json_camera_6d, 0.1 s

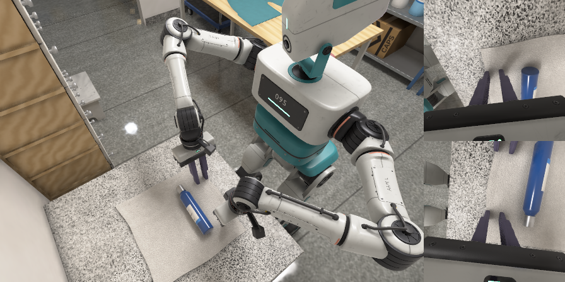R -38 127 906, 11 73 68, -83 44 -34, 23. L 54 235 825, -12 45 89, -83 45 -34, 23. Base. Camera 817, 0 -60 -80
{"right": {"position": [-0.038, 0.127, 0.906], "rotation": [0.547, 0.522, -0.655, -0.829, 0.445, -0.338], "gripper": 0.023}, "left": {"position": [0.054, 0.235, 0.825], "rotation": [0.547, 0.774, -0.320, -0.829, 0.447, -0.336], "gripper": 0.023}, "base": [0.000, 0.000, 0.000]}

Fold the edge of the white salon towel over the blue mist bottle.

{"right": {"position": [-0.038, 0.129, 0.909], "rotation": [0.547, 0.523, -0.654, -0.829, 0.445, -0.338], "gripper": 0.017}, "left": {"position": [0.054, 0.237, 0.827], "rotation": [0.540, 0.778, -0.322, -0.834, 0.441, -0.331], "gripper": 0.017}, "base": [0.000, 0.000, 0.000]}
